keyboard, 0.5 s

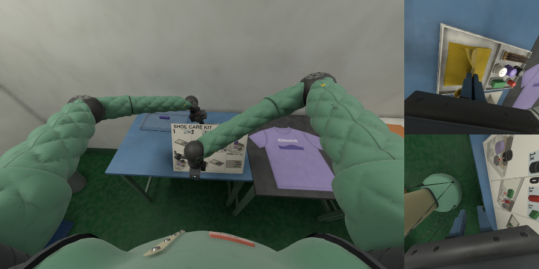R -28 650 297, 0 100 0, 8 0 100, 26. L 9 689 693, 37 93 -2, 93 -37 -5, 3. Base. Head 0 48. Camera 775, 0 75 66, 100 0 0

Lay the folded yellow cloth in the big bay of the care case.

L> a19 f39 k1 l8 x3
